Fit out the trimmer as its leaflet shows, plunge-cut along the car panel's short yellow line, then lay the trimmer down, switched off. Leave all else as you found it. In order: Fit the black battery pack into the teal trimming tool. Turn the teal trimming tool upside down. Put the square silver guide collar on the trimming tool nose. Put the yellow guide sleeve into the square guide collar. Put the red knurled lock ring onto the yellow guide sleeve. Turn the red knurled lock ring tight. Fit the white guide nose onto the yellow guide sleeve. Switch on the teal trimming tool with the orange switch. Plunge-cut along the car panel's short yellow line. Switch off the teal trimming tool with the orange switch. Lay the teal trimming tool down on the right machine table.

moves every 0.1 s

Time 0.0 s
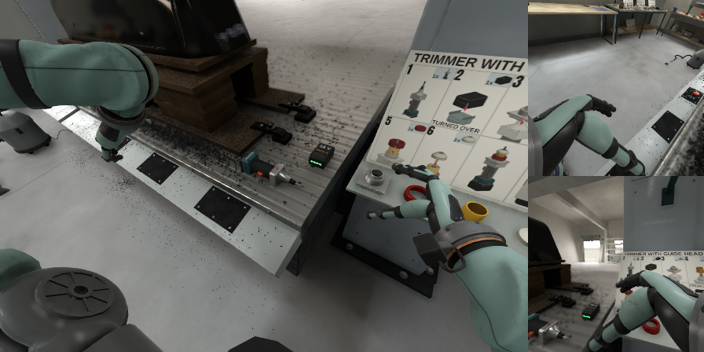C546 R547578308453558567561466572081t513490603i518589604m503590605e585620227 L424564342483567573574460554081t513510603i518411604m503411605e394511279 E529536

R500499499 L500498498
B500504502
B501515509
B502528517
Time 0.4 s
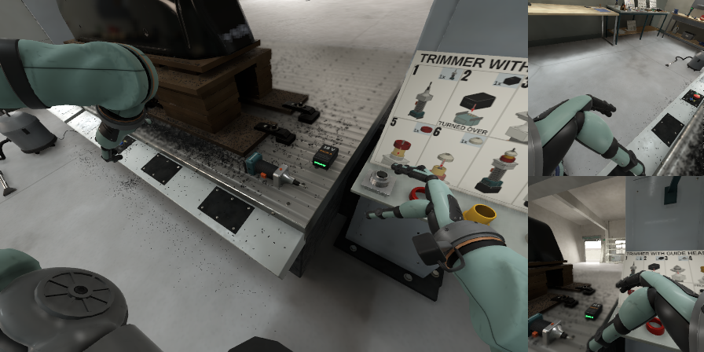C546 R547579308453557567561466571081t513490603i518589604m503590605e584620227 L423563342483566573575461554081t513510603i518411604m503411605e394511280 E529536

R494498502 B503541524
B503551530
B503557534
B503558536
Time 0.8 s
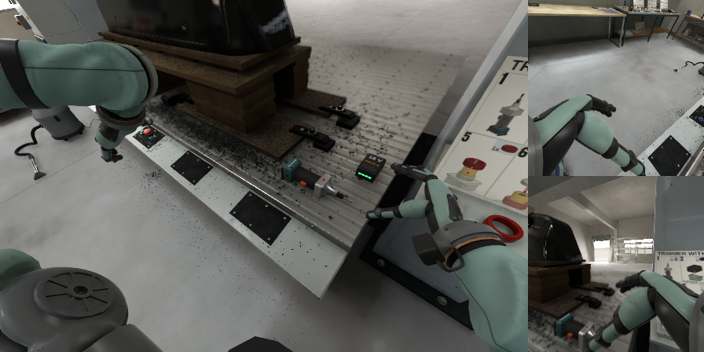C546 R547578307453558567561466572081t513490603i518589604m503590605e588620224 L424565341483567572574460554081t513510603i518411604m503411605e398511278 E529536

B503557535
B503552531
B502543525
B502530518
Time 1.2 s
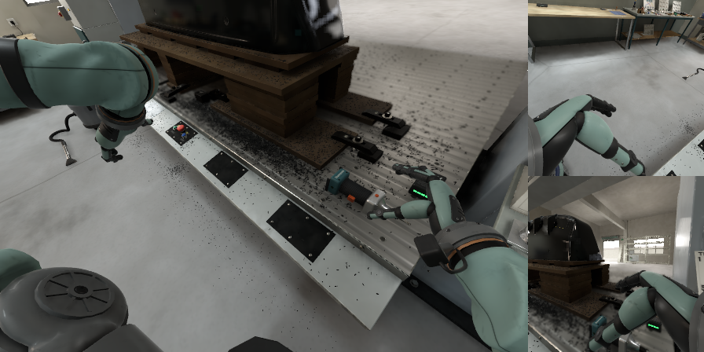C546 R548578307454558567561466572081t513490603i518589604m503590605e589620224 L424565341483567572574460554081t513510603i518411604m503411605e398511278 E529536

B501517510
hold
hold
hold
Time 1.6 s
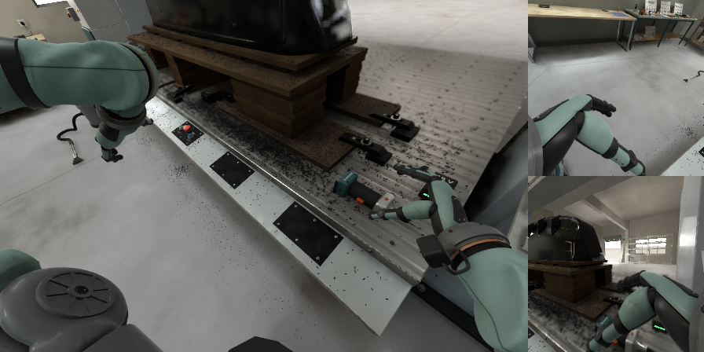C546 R548578307453557567561466571081t513490603i518589604m503590605e586620227 L424564341483567573574460554081t513510603i518411604m503411605e395511279 E529536

hold
hold
hold
hold
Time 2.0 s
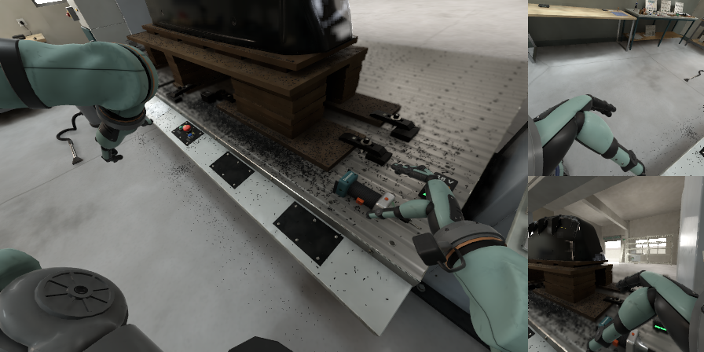C546 R547578308454558567561466572081t513490603i518589604m503590605e586620227 L424564341483567572574460554081t513510603i518411604m503411605e395511279 E529536

hold
L501498498
hold
R500502499e509498501 L500501499e504499500
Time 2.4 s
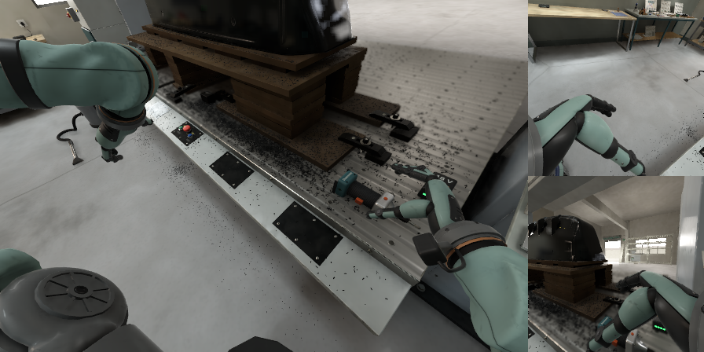C546 R547578308453558567561466572081t513490603i518589604m503590605e585620227 L424564342483567572574460554081t513510603i518411604m503411605e394511279 E529536

R500509500e526496503 L500509500e511497496
R501518500499500500500e536498507 L501517500499500501500e516500494
R502524500e524511507 L502522500e517505494
R503532502499500501500e500532501 L502525500e516509494
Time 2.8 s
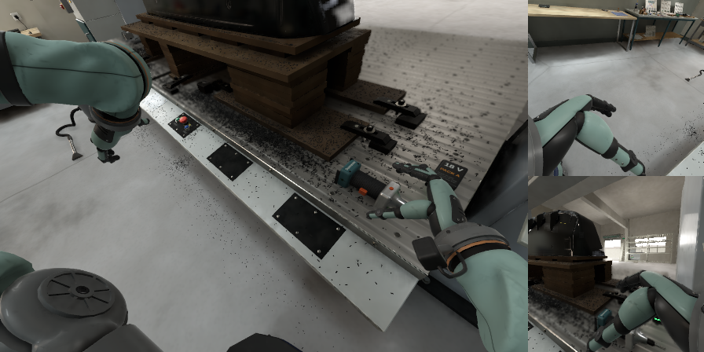C548 R545580304453558566561467572081t513490603i518589604m503590605e593612224 L421565337482567572574462555081t513510603i518411604m503411605e397502272 E529536

R503534503498500502500e492538500 L500521498e514511492
R502534504497500502500e497534502 L499516497e511514490
R502528503497500501500e502527508 L499511497e505520490
R502515501498500501500e503518511 L499504496501500499500e500518491
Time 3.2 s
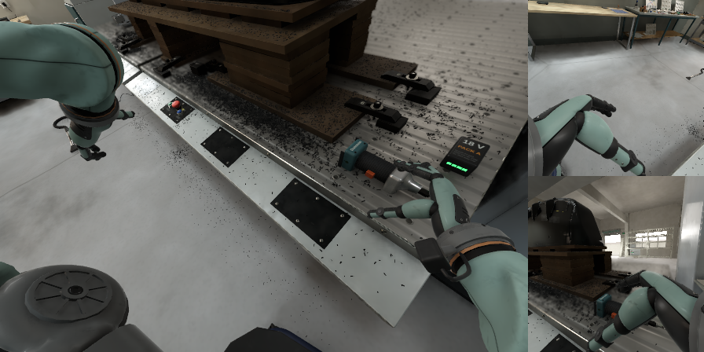C551 R542582300452560564561471574081t513490603i518589604m503590605e589616220 L417561330482567572574461555081t513510603i518411604m503411605e399497261 E529536

L499498497e499508495
R499497498 Le499500502
hold
hold
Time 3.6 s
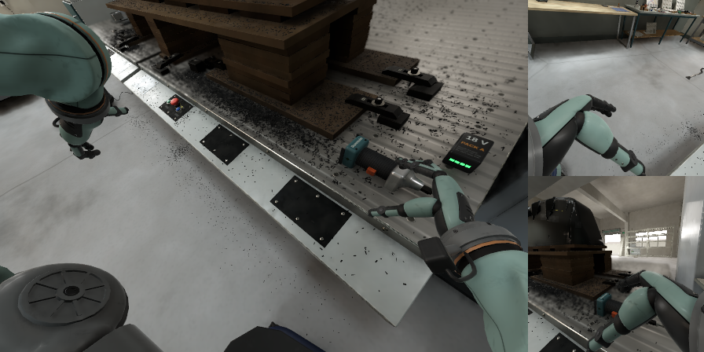C551 R542580299451560563561472574081t513490603i518589604m503590605e589615221 L416558329483567572574460555081t513510603i518411604m503411605e398497258 E529536

hold
E489497
E464489
E431479
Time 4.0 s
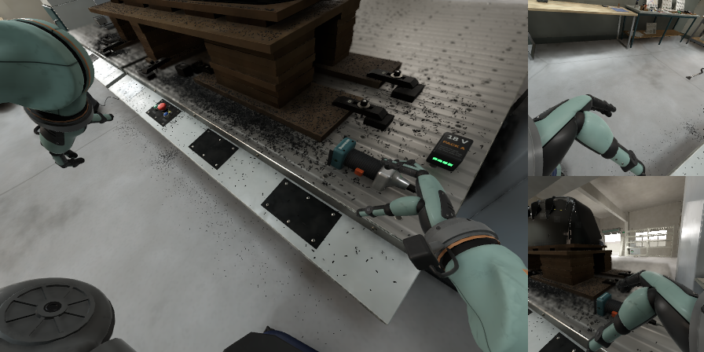C551 R536581301446560559555472579081t513490603i518589604m503590605e589615227 L408558321477567571569460561081t513510603i518411604m503411605e396497249 E524535

E399470
E377463
E368460
E374462
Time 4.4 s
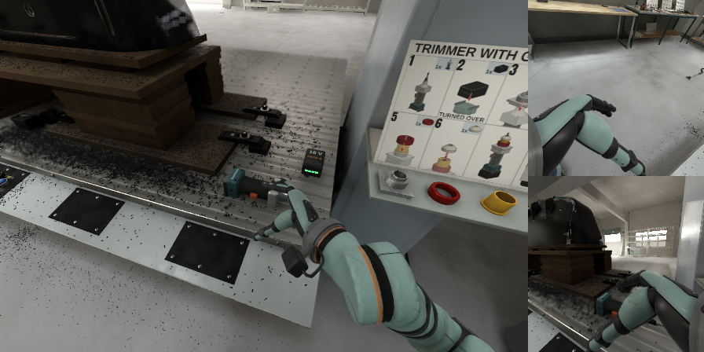C545 R502582308426560531517472594081t513490603i518589604m503590605e582617263 L379560272449567554537460584081t513510603i518411604m503411605e397499201 E499527

E395468
E428478
hold
hold
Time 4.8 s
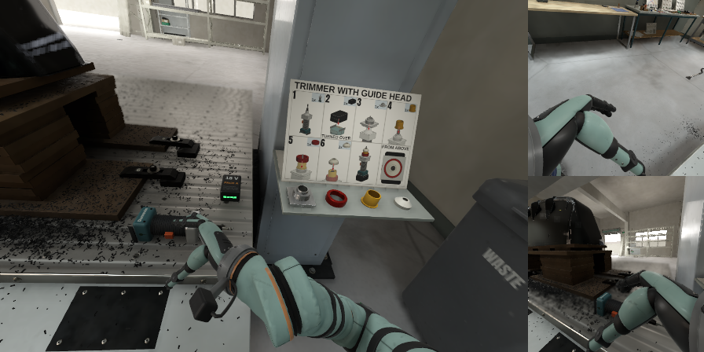C536 R474585302420560502482472594081t513490603i518589604m503590605e564619288 L372563224433567532504460592081t513510603i518411604m503411605e414502165 E477520

hold
hold
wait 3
R501498500501500500500
R499495503503500502500e501499503
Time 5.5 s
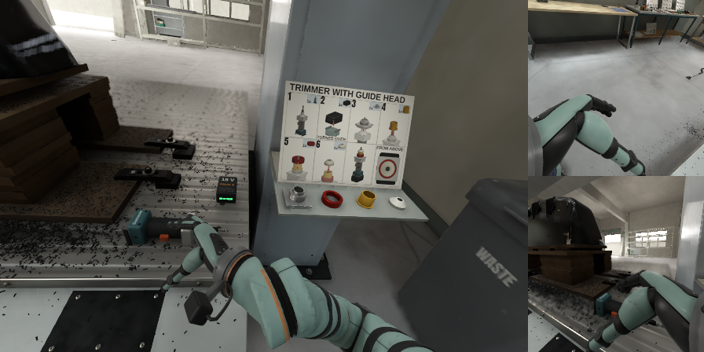C536 R473585302420560502481471594081t513490603i518589604m503590605e564619289 L372563223433567532504460592081t513510603i518411604m503411605e415502164 E476520

R496490509506502504500e501496506
R493484514510503506500e500492509
R489477518514503508500e501488513
R487471520518502510500e501485516
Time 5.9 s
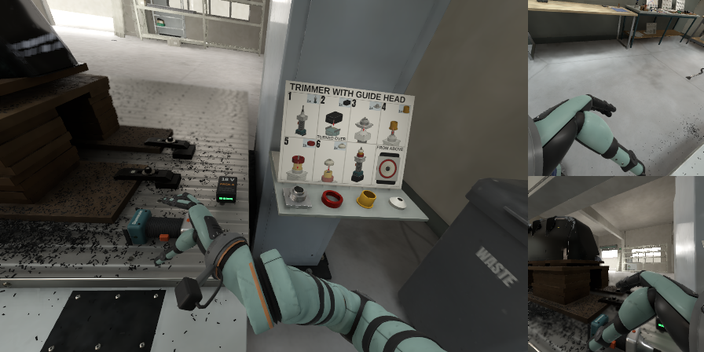C536 R470578308416552513487457589081t513490603i518589604m503590605e564616294 L372563222433567532504460592081t513510603i518411604m503411605e415502164 E476520

R484465518522500512500e501482519
R482461515526498512500e502478521
R481460510530494512500e503474522
R479461502533490510500e504471522
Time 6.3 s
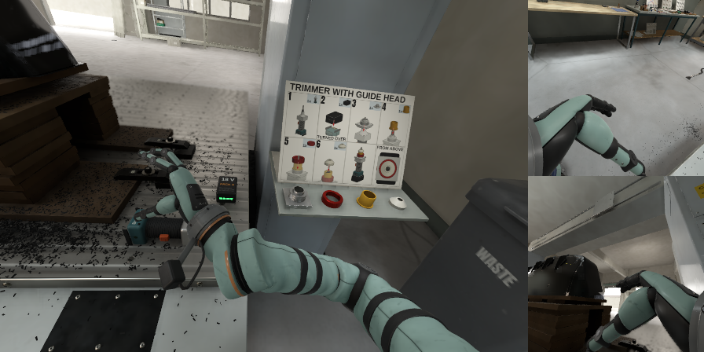C536 R461561315408529525495425566081t513490603i518589604m503590605e565605303 L372563222433567532504460592081t513510603i518411604m503411605e415502164 E476520

R478468495534485506500e504468522
R478479491535481499500e505464521
R479493490534480492500e506462520
R483508494532479484500e506460518
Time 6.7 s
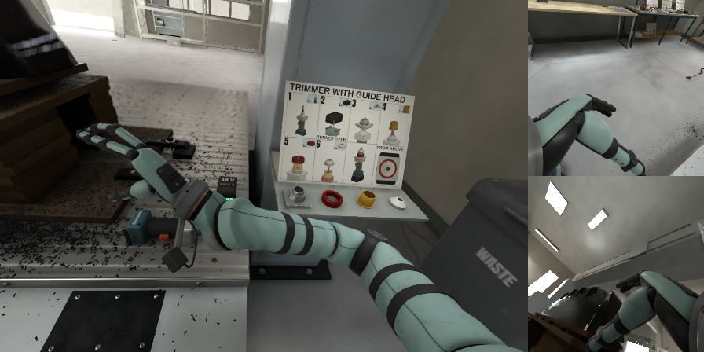C536 R450552312402518512484403517081t513490603i518589604m503590605e566590313 L372563222433567532504460592081t513510603i518411604m503411605e415502164 E476520

R489522503529481476500e508459515
R498533517526486469500e508459512
R510538532522492464500e509460509
R521539545518498461500e509462506
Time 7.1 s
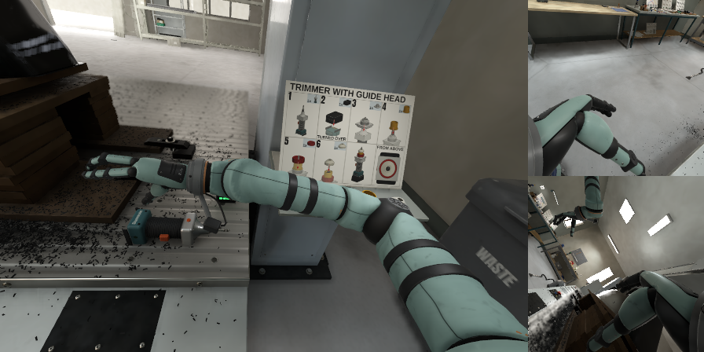C536 R450570321421561508440426470081t513490603i518589604m503590605e570572318 L372563222433567532504460592081t513510603i518411604m503411605e415502163 E476520

R532533554515504461500e509463504
R542525559513510463500e509465502
R548517559511514466500e508470500
R549507555508516471500e506474499
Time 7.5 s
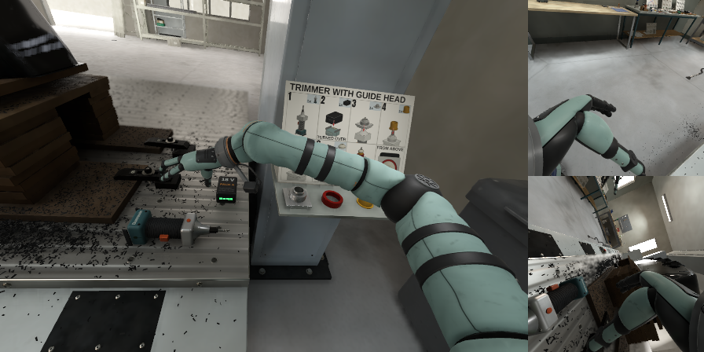C536 R470582348464588531408472473081t513490603i518589604m503590605e574558319 L372563222433567532504460592081t513510603i518411604m503411605e415502163 E476520

R547501547506516476500e505478499
R542497537506514481500e503483499
R532495526505511486500e502488499
R520495515503507491500
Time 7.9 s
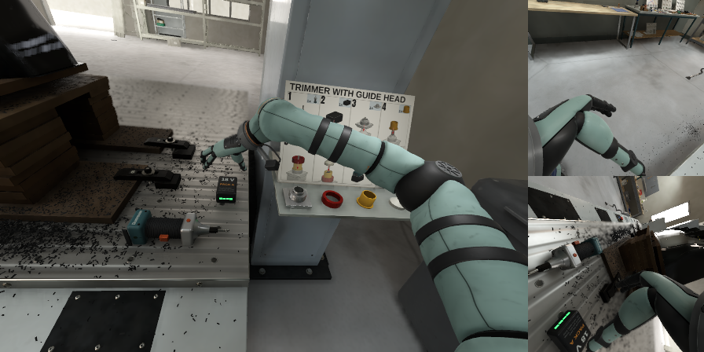C536 R487581364494591542400498491081t513490603i518589604m503590605e577550318 L372563222433567532504460592081t513510603i518411604m503411605e415502163 E476520

R510497506501503496500
hold
hold
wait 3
R500498498
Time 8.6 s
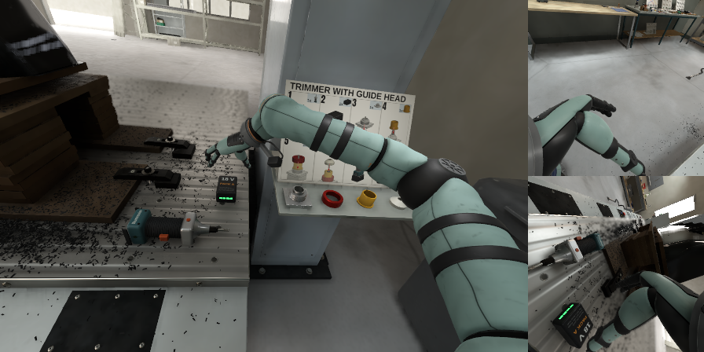C536 R488581365496591542400500492081t513490603i518589604m503590605e577549318 L372562222433567532504460592081t513510603i518411604m503411605e415502163 E476520

hold
R501498498
hold
hold
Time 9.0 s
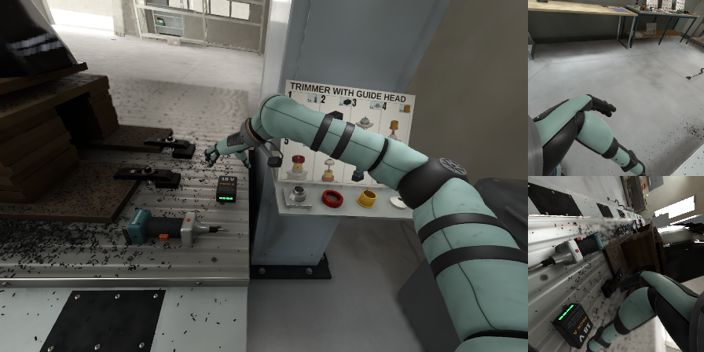C536 R488580364496591542400500492081t513490603i518589604m503590605e578549318 L372562222433567532504460592081t513510603i518411604m503411605e415502163 E476520

Le494502502
Le483513497
Le473524493
L500499498e471529495
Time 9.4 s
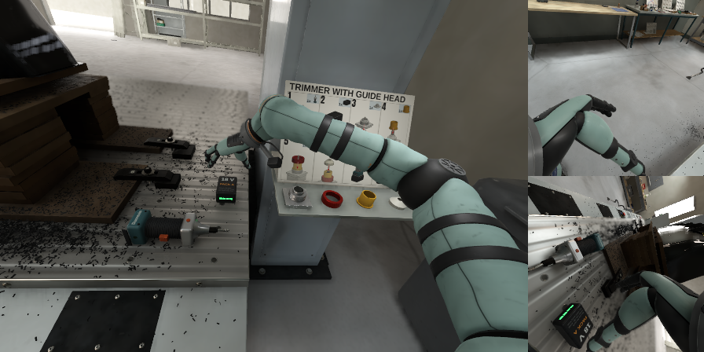C536 R488581364496591542400500492081t513490603i518589604m503590605e577549318 L372563222433567532504460592081t513510603i518411604m503411605e409507161 E476520

Le473528498
Le475527500
Le478525502
Rt500501500i500499500m500499500 Lt500499500i500501500m500501500e482522504
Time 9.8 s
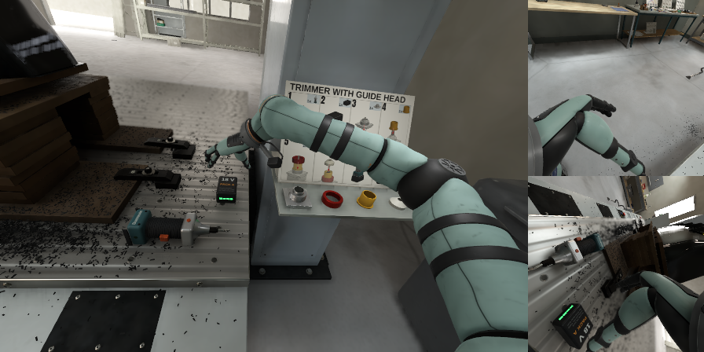C536 R488581365496591542400500492081t513490603i518589604m503590605e578549318 L372563222433567532504460592081t513510603i518411604m503411605e400519159 E476520

R500502501t500504501i500497501 L503499502502498501500t500495501i500505501m500505500e486515506
R499507505t500501500i500499500 L506500506505496501500t500496501i500505501e489508509
R498514511m500499500 L511500512510494502500t500493501i500506501m500505500e489505513
R497522516 L516500519516491503500i500504500m500505500e486505518
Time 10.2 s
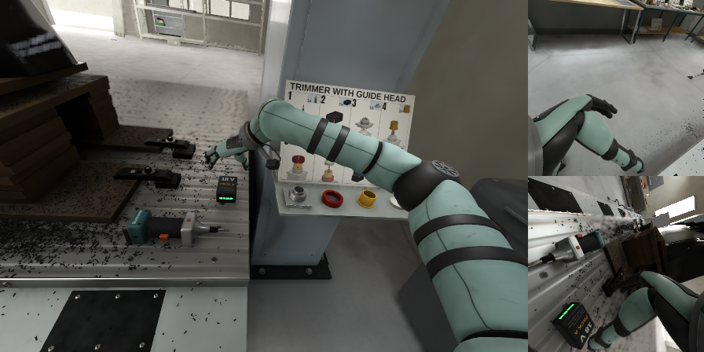C536 R488583366496591542400500492081t513492604i518587605m503589605e576551318 L374563224431564533501455589079t513507604i518416605m503415605e395523161 E476520

R496526518 L520501526521488503500t500491501i500505501m500502500
R496527519 L524501530525487502500t499500500i500499500
R497522516 L525502532526485501500t500501500i500499500m500501500
R498514510501501500500 L525502532526484499500i500500499
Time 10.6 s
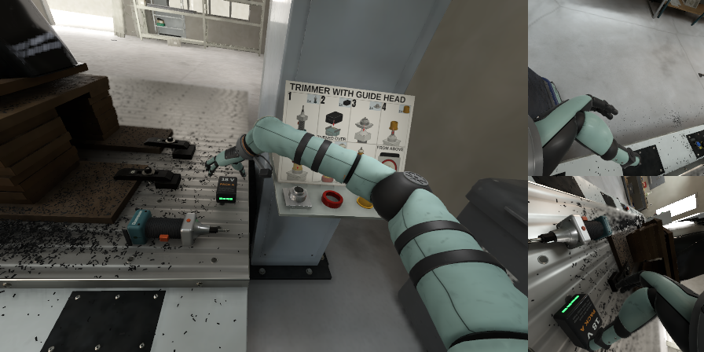C536 R485595375496591541400500492081t513491603i518588604m503588605e570558319 L382563237421549538489428569070t513501605i518419606m503418605e386529175 E476520

R499507505 L525502533527484497500e480526548
L525501533527484497500e489513544
L526501532526484496500e495504541
L526502532525484494500e498501538
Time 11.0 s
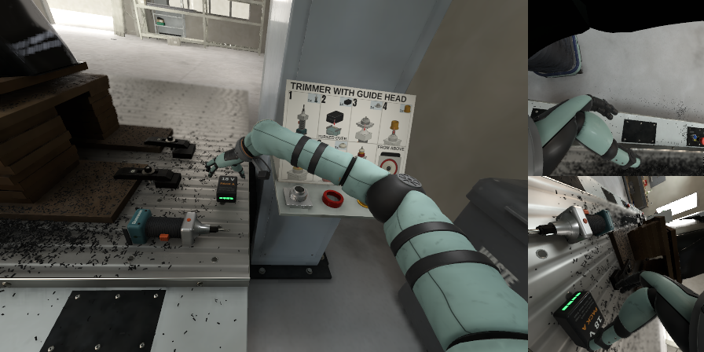C536 R485598377497591542400500493081t513491603i518588604m503588605e569559319 L392564251414537534473409531071t513502605i518420605m503419605e380536193 E476520

L525502532524483492500e500501537
L524503532524483491500
L523503532524484489500
L523503531524484488500
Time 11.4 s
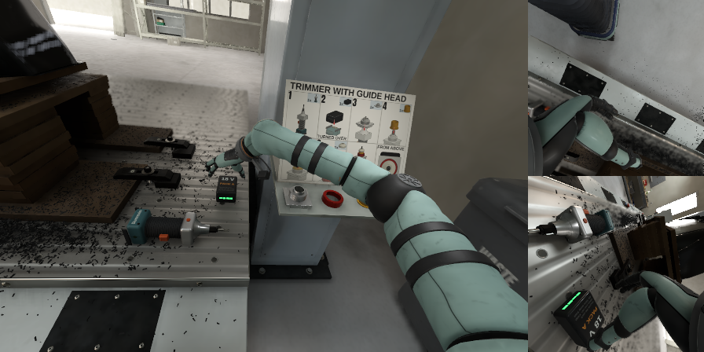C536 R485598377497591542400500493081t513491603i518588604m503588605e569559319 L404566267410537522459411483071t513502605i518420605m503419605e381537208 E476520

R501498498 L523504530523484487500
L523505530522484486500
L522506530522484484500
L521506530521484483500
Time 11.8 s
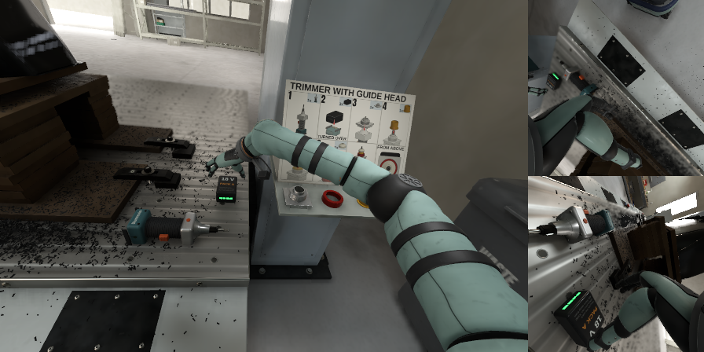C536 R485598376497591542400500493081t513491603i518588604m503588605e569559319 L413569281414550514452432444071t513503605i518420605m503419605e382541220 E476520

L521506530520485482500e506520523
L521507530519485482500
L520508529519485481500
L520509529518486479500
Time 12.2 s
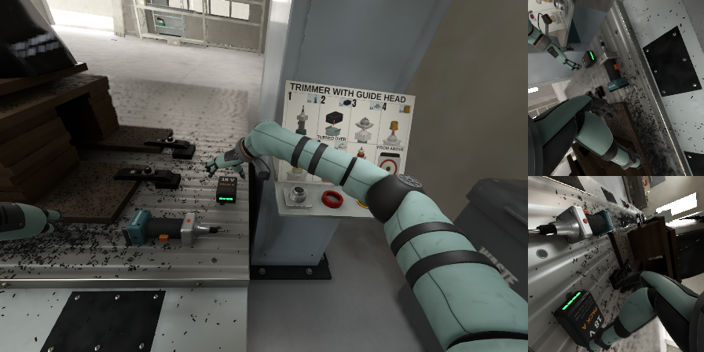C536 R485598377497591542400500493081t513491603i518588604m503588605e569559319 L423574295427568511455466418071t513503605i518420605m503419605e385548230 E476520

L519509528517486478500e507529516
L518509528517486478500e508533515
L518510528516486477500e509533513
L519510528515487476500
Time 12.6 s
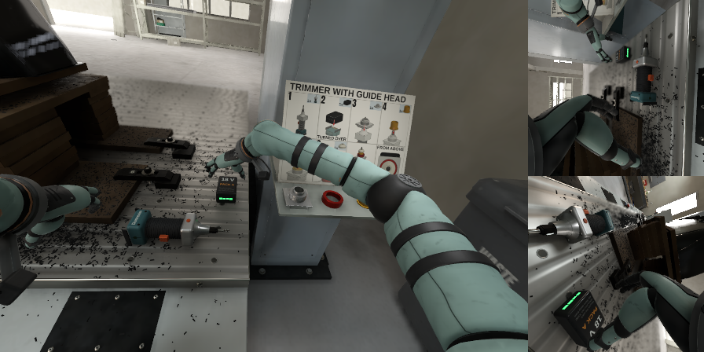C536 R485598377497591542400500493081t513491603i518588604m503588605e569559319 L432579308451585516469500405071t513503605i518420605m503419605e389560237 E476520

L518511528514488476500
L518512528513488475500
L517516527512489476500
L516521526510491479500
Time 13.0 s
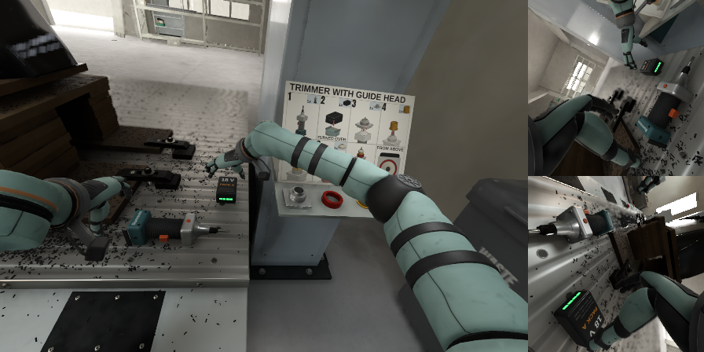C536 R485598377497591542400500493081t513491603i518588604m503588605e569559319 L440584319477594525490523403071t513503605i518420605m503419605e394573241 E476520

L513525524508493484500
L511527520506495490500
L507524514504497495500
L504519509
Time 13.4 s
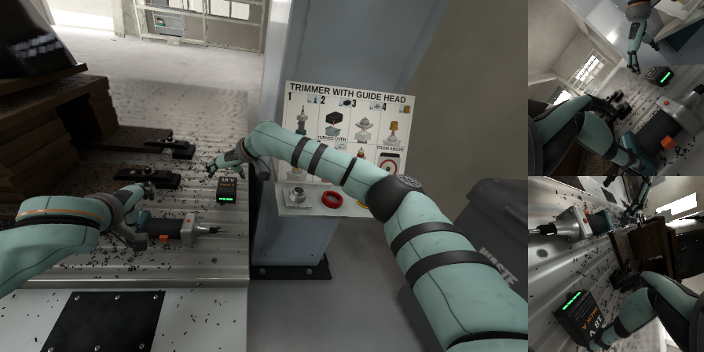C536 R485598377497591542400500493081t513491603i518588604m503588605e569559319 L447597330495594533506533406071t513503605i518420605m503419605e399584243 E476520

L502512504
L500503500501500500500
hold
hold
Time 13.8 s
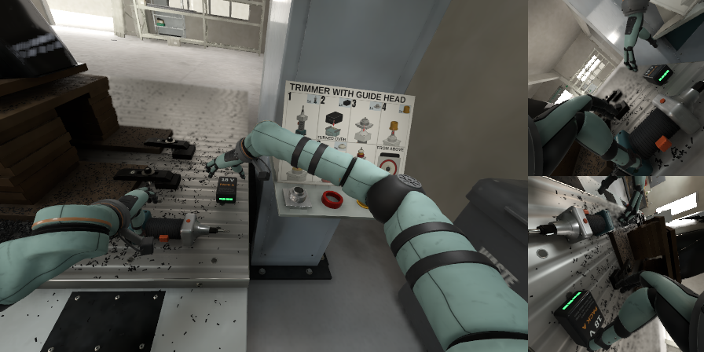C536 R485598377497591542400500493081t513491603i518588604m503588605e569559319 L447600332495594534506534406071t513503605i518420605m503419605e400587243 E476520

hold
hold
hold
L499497498
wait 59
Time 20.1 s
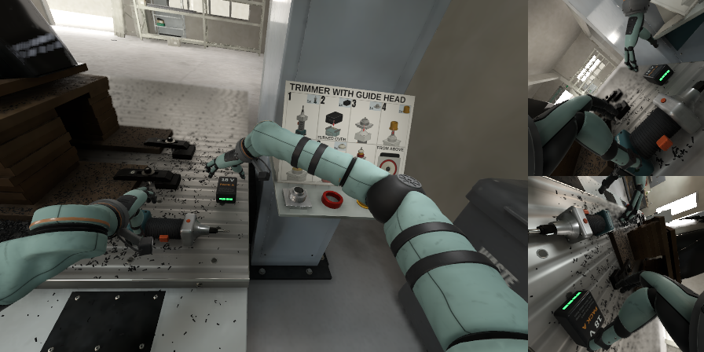C536 R485598377497591542400500493081t513491603i518588604m503588605e569559319 L447600331495594534506534406071t513503605i518420605m503419605e400586243 E476520

R500503501 L500504501i500502501
R500510504 L500511503t500492501i500507501m500503500
R499519508 L499519506t500499500i500501500m500502500
R499526511 L499526509t500493501i500505500m500503500
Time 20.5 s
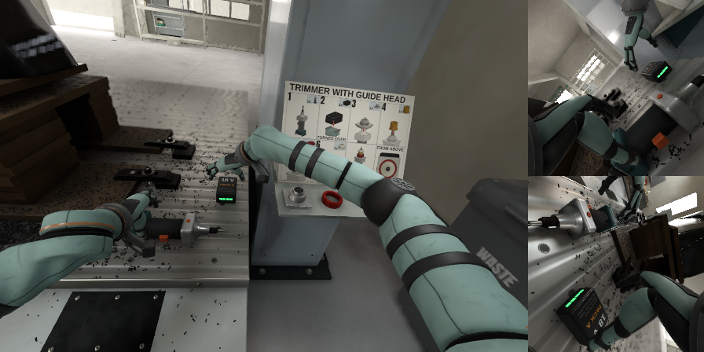C536 R484604379497591542400500493081t513491603i518588604m503588605e566563319 L446605333495594534506534406064t513499605i518424606m504420605e401589242 E476520

R499527512 L499529509t501483500i500510500m500506500
R499525510 L499526508t500501499i500498500m499500500
R500519507 L499520506m500499500
R500513505 L499514504t499511499m500497500
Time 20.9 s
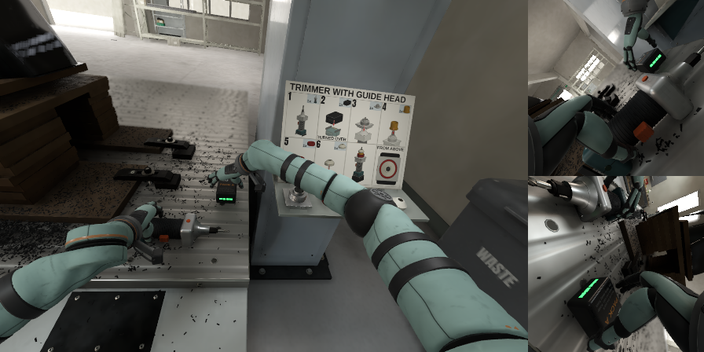C536 R484614384497591542400500493081t513491603i518588604m503588605e561569318 L446616337495594534506534406055t513493605i518427606m503423605e404594242 E476520

R500508503 L500508502t500506499
R500503501 L500504501t500502500
R500500499
hold
